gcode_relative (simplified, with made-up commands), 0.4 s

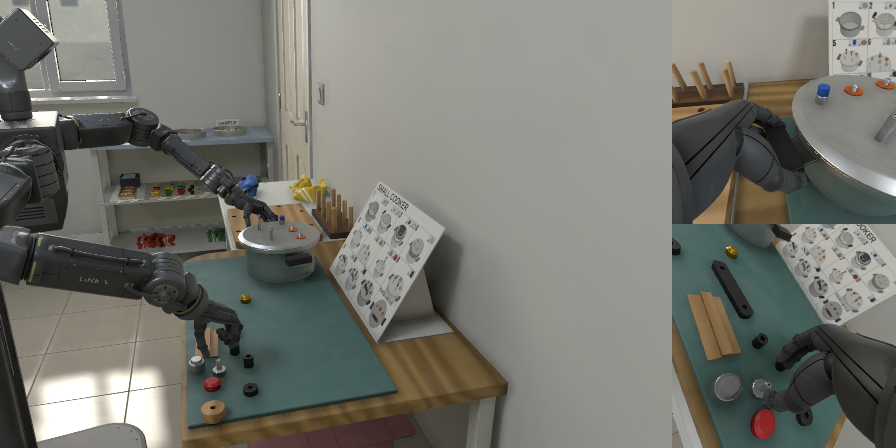R 354 -485 69, 0 1 -100, 94 35 1, 37, tips 12 15 105, 20 65 105, 5 65 105, -8 34 56, -18 33 50. L 610 53 91, 0 -64 -77, -100 -1 1, 60, tips 12 -10 104, 17 -82 105, 3 -84 105, -11 -80 102, -23 -79 90. Base. Camera 184 -1386 624, 40 86 -33, 91 -42 0

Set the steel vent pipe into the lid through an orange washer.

T1 G91 G1 X-0.1 Y0.1 Z-0.2 A0.0 B0.0 C0.0 S37.5
T2 G91 G1 X0.0 Y0.0 Z0.0 A0.0 B0.0 C0.0 S46.5
T2 M100 (thumb) -0.3 3.4 0.5
T2 M100 (index) 0.0 -2.7 -0.1
T2 M100 (middle) 0.0 -1.7 -0.1
